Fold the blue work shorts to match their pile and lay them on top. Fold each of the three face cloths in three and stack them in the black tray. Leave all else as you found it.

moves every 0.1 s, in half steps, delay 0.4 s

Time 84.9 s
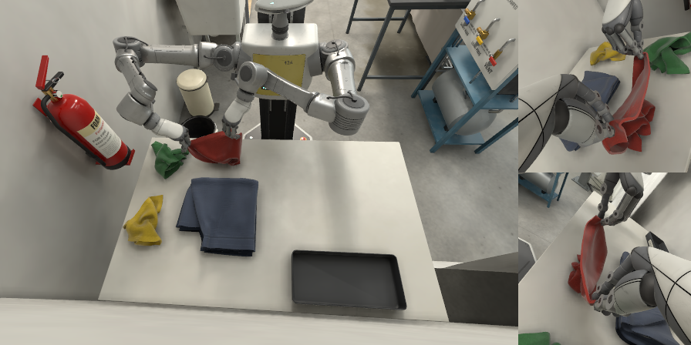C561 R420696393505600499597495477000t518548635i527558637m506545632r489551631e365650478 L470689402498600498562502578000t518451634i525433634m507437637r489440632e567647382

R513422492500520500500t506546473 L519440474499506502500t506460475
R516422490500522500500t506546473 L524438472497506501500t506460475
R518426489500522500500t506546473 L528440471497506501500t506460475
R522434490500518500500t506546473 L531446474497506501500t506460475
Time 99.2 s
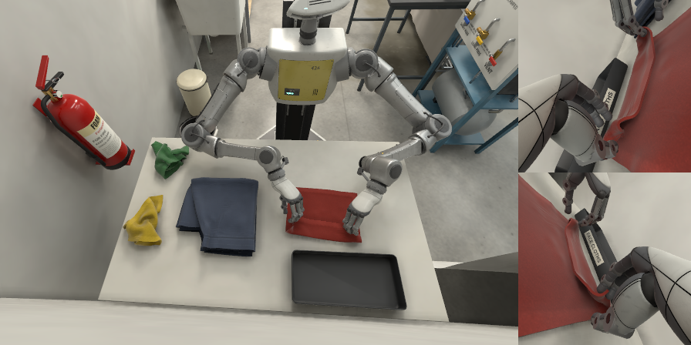C561 R523717327497587450566464434030t515527634i525574635m506574635r489574631e429700405 L579717314496586450576535555030t515473634i525426635m506427635r489426632e669698406

R507474525520516492500 L511472533520486504500
R509472526520520492500 L510474535522482505500
R508474528521522492500i500499499 L509476537522480505500
R508476528520524492500 L509478537522478505500
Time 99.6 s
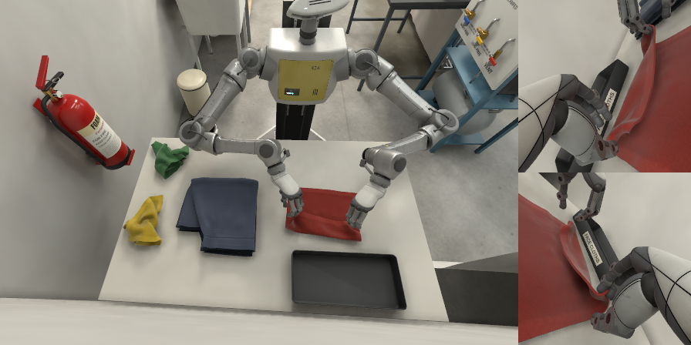C561 R523712331497592460560470426031t515527634i525574636m507574636r489574631e429694403 L581712320498592460571530563030t515473634i525426635m506427635r489426632e671691405

R510484528520524492500m499499499 L509482537520478504500
R510488528517524493500 L505486537520480504500
R508492528516524495500 L505492535518480504500
R507496530514524494500 L505498535516480503500
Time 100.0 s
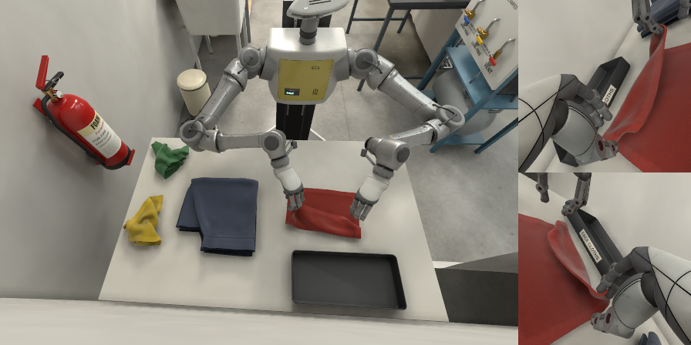C561 R524708337498596474547478415030t515527634i525574636m507574636r489574631e432691399 L583708327499596474561522576030t515473634i525426635m506427635r489426632e672686405

R507502530514524496500 L504502533514480502500
R507506530513526498500m501500500 L504506533512480502500
R507510530511526497500 L502508532512480502500
R505512529509524497500 L503510530510480501500
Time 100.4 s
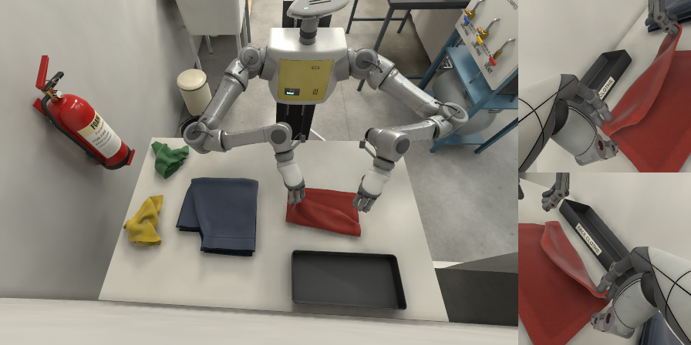C561 R526707342499599484532485407030t515527634i525573635m506574635r489574631e436690397 L584707334499599484550514585030t515473634i525426635m506427635r489426632e673684405

R505512525509518499500e513498492 L500510525508484501500
R503508518506514500500e507486492 L498508518506488500500
R501504511e504486495 L499504510504494499500
Ri500501500
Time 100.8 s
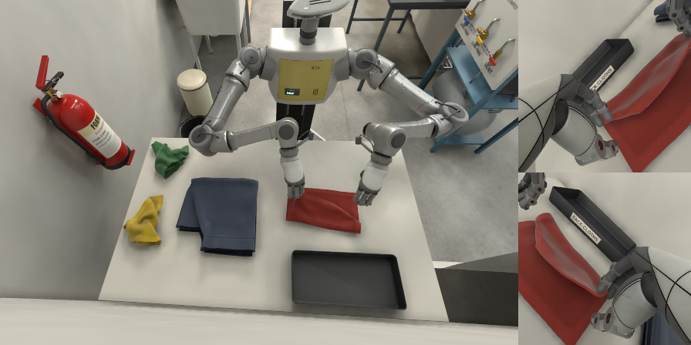C561 R528708348500600493515493401030t515527634i525573635m507574635r489574631e441691394 L585708341498600493537507593030t515473634i525426635m506427635r489426632e673684406

R499498504500500500500
hold
R499498502m499500500
hold
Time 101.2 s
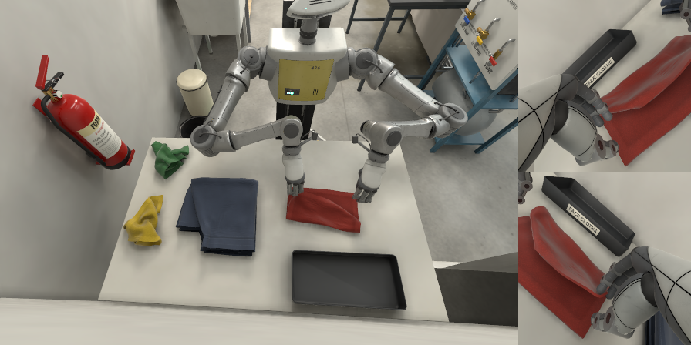C561 R528710352500600496506496400030t515527634i525574635m507574635r489574631e443690393 L586710344499600497530504595030t515473634i525426635m506427635r489426632e673685405

Rm499500500 L497498503
Rm500500501
Rm501500500
Ri500499500
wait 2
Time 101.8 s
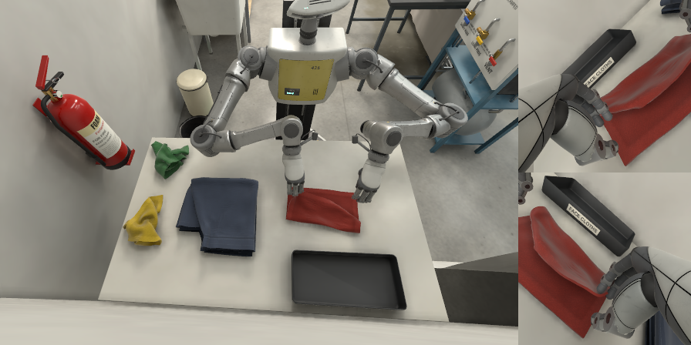C561 R528710351500600496506496400030t515527634i525574635m506574635r489574631e443690393 L585710344499600497530504595030t515473634i525426635m506427635r489426632e673685405

hold
Rt500499501i500502501m500499500
Rt498491502i498511503m499492496r500495497
Rt496478502i496525502m499477476r499480484
Rt495469499i494531498m500476458r500469461
Rt496473497i494525496m502487458r500477452
Ri495514497m501497477r501492464
Rm500500488r501500483
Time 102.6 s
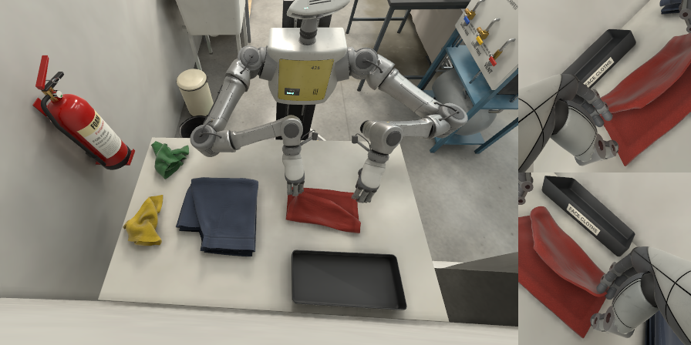C561 R528710351500600496506496400037t514522636i524582638m506567632r489570629e443690393 L585710344499600497530504595030t515473634i525426635m506427635r489426632e673685405

Rm500499494r501500494
Rr500501496
Rt501505501i500496501r500501497 Lt500499500
R499500504t501508501i500493501e496488499 L497500501t500494499i500503500m500501500
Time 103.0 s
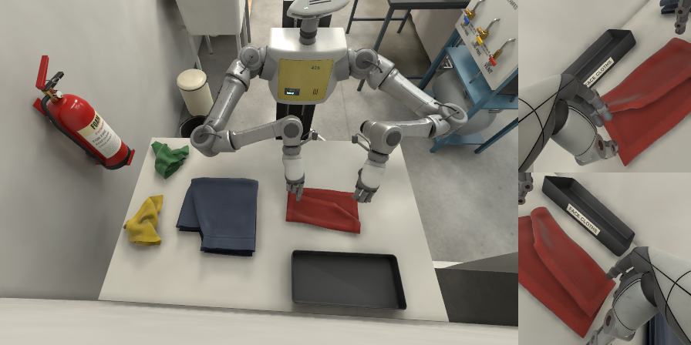C561 R528710352500600496506496400073t509491633i517612634m507548586r489542577e443690393 L585710344499600497530504595030t515473634i525426635m506427635r489426632e673685405

R500500506t502510500i500491500e494480498 L497502503t500499500i500501500
R501500509t502510500i500495499e494478498 L497502503t500496500i500502500m500501500
R501498509501502498500t502509500i500497498e496486499 L497502503500498500500t500502500i500499500
R503502511t502509500i500496499e501492498 L495504503t500502500
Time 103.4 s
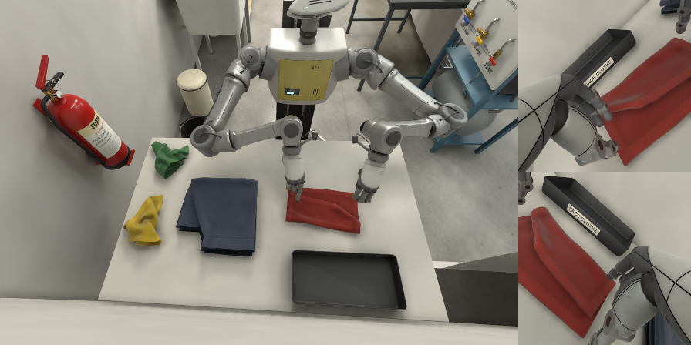C561 R529710352500600496506496400067t509494634i516606636m506547581r489543572e443689393 L585710344499600497530504595030t515472634i525426635m506427635r489426632e672685405

R503502509t502510500i500492500e503500499 L495506503
R503502509t502510500i500490500 L495504503
R501502509t502510500i500489500 L497504503i500501500
R501504511502502501500t502509500i500490500 L497504503500498500500
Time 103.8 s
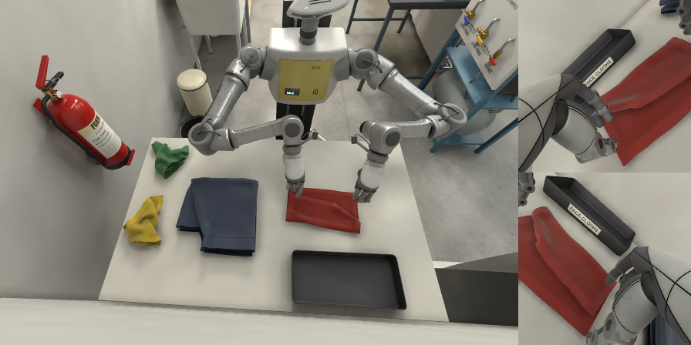C561 R529711353500600496506496400050t511506634i516598636m506547581r489543572e442686392 L585711344499600497529504596026t515470634i525427635m506428635r489426632e672686405

R501504509t501508500i500490500 L497504503
R501504509t501507500i500490500 L495504503
R501504509t501506500i500495500 L497504503
R501504509500502500500t500502500i499495500 L497504503501498498500
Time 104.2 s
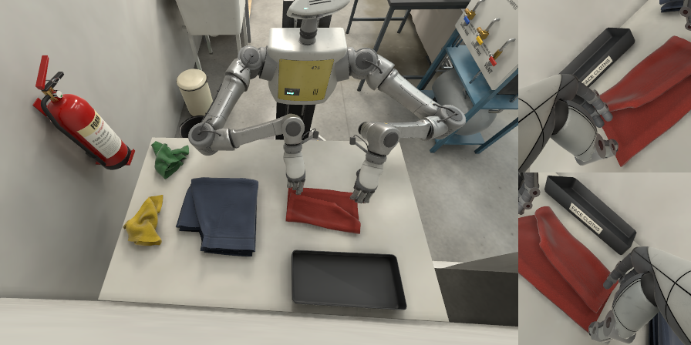C561 R530711354500600497505497400031t513519634i516585636m506547581r489543572e443686392 L584712344499600497529503596028t515471634i525427635m506428635r489426632e672687405

R502506507t500499500i500498500 L497506503
R500506506t500509498i501488497m500500498r500500498e498492499 L496506501
R500506506t500501500i500498500m500501500r500500499e496484499 L497506501
R501504504t500503499i500496499e494480498 L497504503
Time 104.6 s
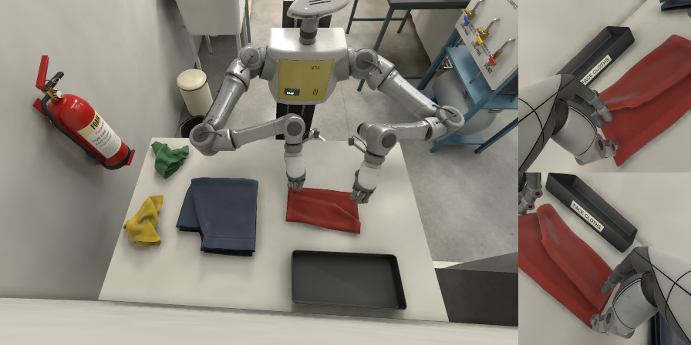C561 R530713356500600497504497400018t515527634i517576636m507547580r489543572e444687392 L584714344499600497528503596027t515471634i525428635m506428635r489426632e671688404

R501504504500502500500t499497501i499504501m500500501r500500501e496488499 L497504503500498500500
R499504504e500498500 L495506503
R499506504e497502501 L496506501
R499510504 L497506503
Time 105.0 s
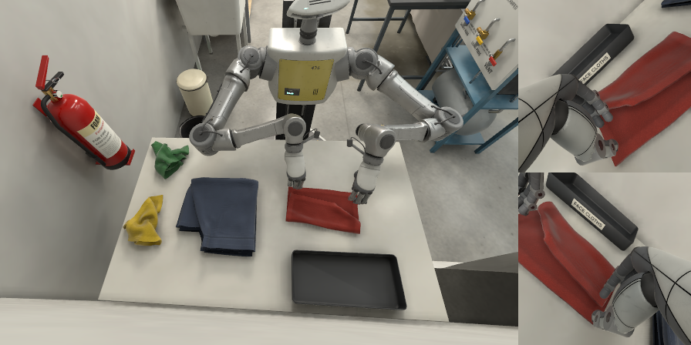C561 R531714357500600498504498400012t515530634i517570635m507547580r489543570e443685392 L584715344499600497528503596027t515471634i525428635m506428635r489426632e671689404

R499510504500502500500i500501500 L497506501500498500500
R499510504 L497506503
R499512502500502500500 L497508501500498500500
R499512502498502499500 L497506501500498500500
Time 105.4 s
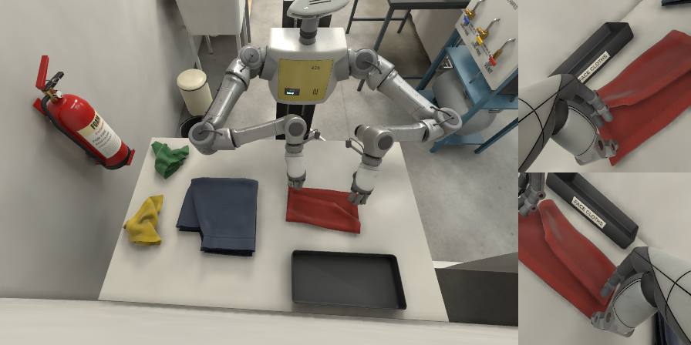C561 R531716357500600498503498400015t515528634i516572635m507547580r489543571e443684392 L583717344499600497527503596027t515471634i525428635m506428635r489426632e670690404

R499514504 L497508501
R499514504500502500500 L497508503500498500500
R499512502 L497508503
R499510502500502500500 L497506503500498500500
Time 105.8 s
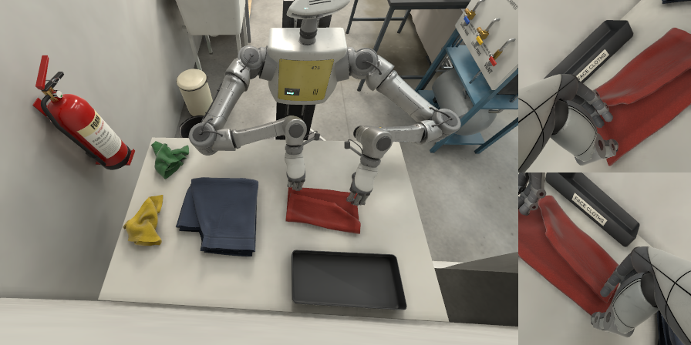C561 R531718357500600498501498400015t515528634i517572635m507547580r489543571e443686392 L583719344499600498526502597027t515471634i525428635m506428635r489426632e670691404

R497510503 L497506501
R497510503500502500500 L497506501
R497506501 L497506501
R501504498 L499506502
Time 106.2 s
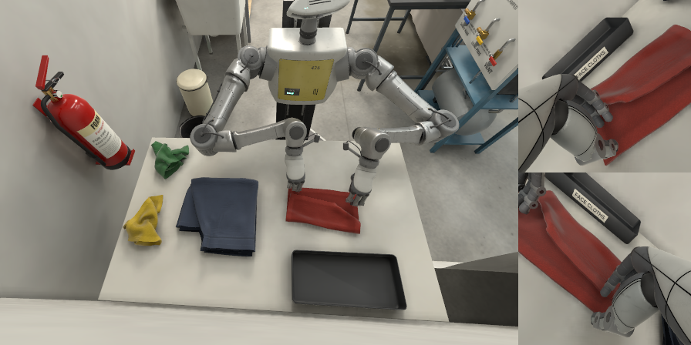C561 R531721357500600497500497400015t515528634i517572635m507547580r489543571e443688392 L582721344499600498524502597027t515471634i525428635m506428635r489426632e669692404

R501502492 L499504502
R499502485 L499504502
R496500480 L497504501
R496500480 L499504502
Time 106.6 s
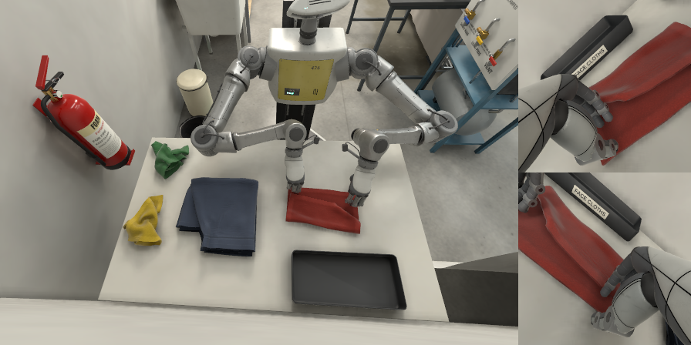C561 R531723357500600498499498400015t515528634i517572635m507547580r489543571e443690393 L582722344499600498524502597027t515471634i525428635m506428635r489426632e669694404

R497500484 L499504502498498499500
R499502489 L499504502
R499504496 L499506502500500500500
R498506499 L499504502
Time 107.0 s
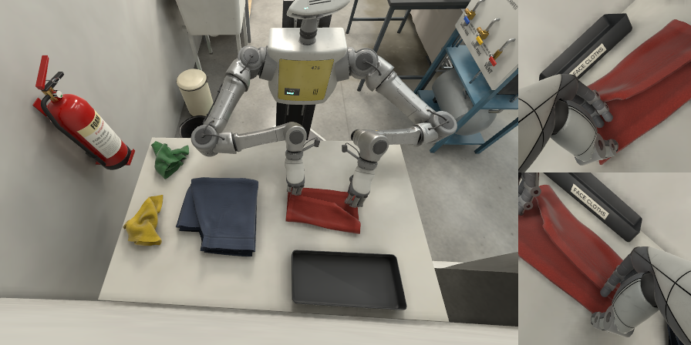C561 R531724354500600498499498400015t515528634i517572635m507547580r489543571e443690393 L582723344499600498524502597027t515471634i525428635m506428635r489426632e669694404

L499502502
R499502502
hold
Rt500501500 Lm500499500
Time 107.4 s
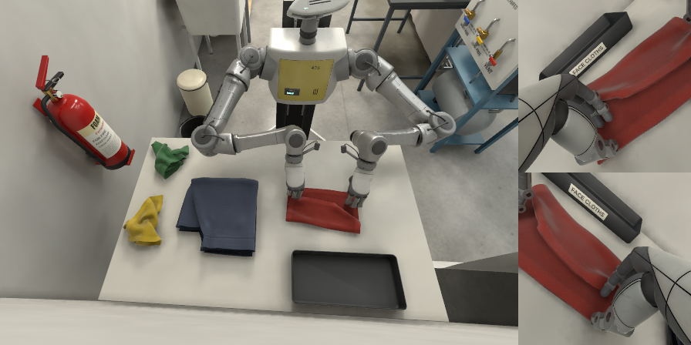C561 R530725352500600498499498400015t515528634i517572635m507547580r489543571e444690393 L582725344499600498523503597027t515471634i525428635m506428635r489426632e669695405

Li500499500
Rt501504500i500498500 L499500502t500498500i500503500m500503500r500504500
R497502501t501505500i500496500 L499502502t501496500i500504500m500504500r500506500
Rt501505500 Li500505500m500504500r500506500
Rt501505500i500496500 Lt501497500i500505500m500504500r500506500
Rt501505500i500496500 Lt500497500i500505500m500504500r500506500
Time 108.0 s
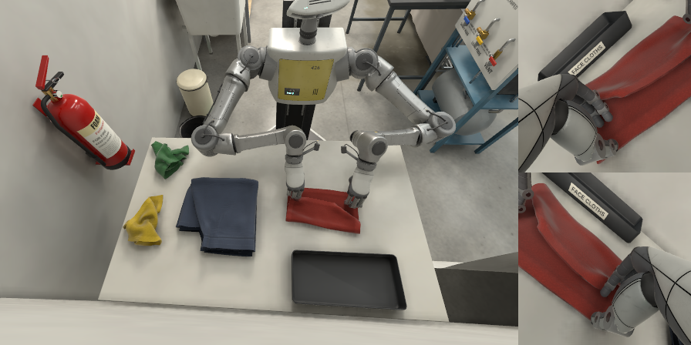C561 R530725352500600497499497400014t515529634i517572635m507547580r489543571e444690393 L582725344499600498523503597027t515471634i525428635m506428635r489427632e669695405

Rt501505500i500495500 Lt500497500i500505500m500504500r500506500
R499502502t501505500i501495500 Lt500497500i500505500m500504500r500506500
Rt501505500i501495500 Lt501497501i500506500m500504501r500506500
Rt501505500i501495500 Lt501496501i500506500m500504501r500506500
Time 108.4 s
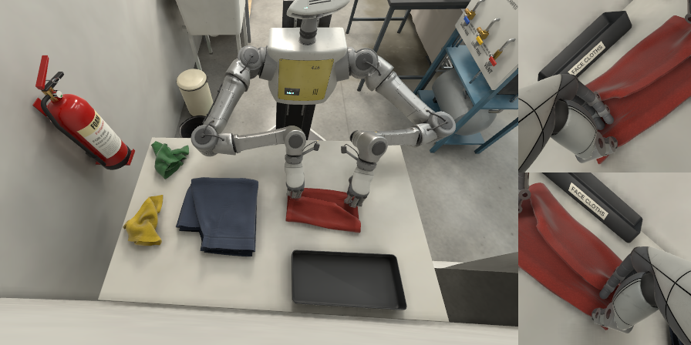C561 R530725352500600498499498400005t516535634i517567635m507547580r489543571e443690393 L582725344499600497523503597017t516467634i525434636m506434635r489436632e669695405

Rt501505500i500495500 Lt501495500i500506500m500505500r500506499
Rt501505500i500494500 Lt501493500i500507500m500506500r500506499
Rt501506499i501493499 Lt501493500i500507499m500506500
Rt501508499i501491498 Lt501492499m500506499
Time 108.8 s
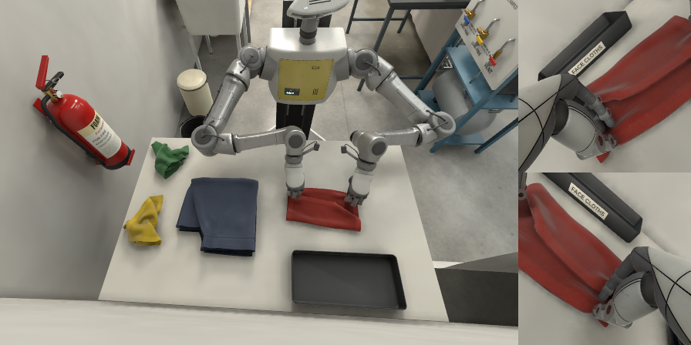C561 R530725352500600497499497400000t517540635i518562636m507547580r489543571e443690393 L582725344499600497523503597010t516464635i525439636m506438636r489442632e669695405

Rt501508498 Lt501494499m500502499
Rt502517494i503483494m500500497r500500498 Lt502485495i497509496m500505497
Rt503525490i505474490r500500497 Lt503476491i496514494m499508496
Rt503528489i505472488m500500496r500500497 Lt504471488i495517493m499509495
